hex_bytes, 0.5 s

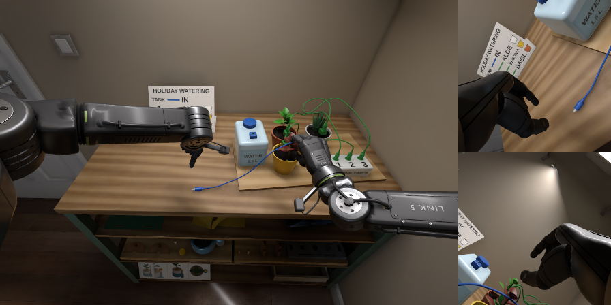R 172 364 409, -11 53 84, -23 -84 49, 14, tips 13 21 104, 13 58 106, 5 37 62, -8 34 55, -18 33 50. L -108 443 438, -29 95 -9, -2 -10 -99, 14, tips 13 -20 104, 13 -58 105, 5 -36 62, -8 -34 56, -18 -33 50. Base. Head -5 43. Camera 614, 0 68 73, 100 0 0

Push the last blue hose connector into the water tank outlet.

7FC7FE7FE800800800D308008008008008008008008008008008008008008008009B9707B9183155366CD40800800800800800800800800800800800800800800800800800800800800
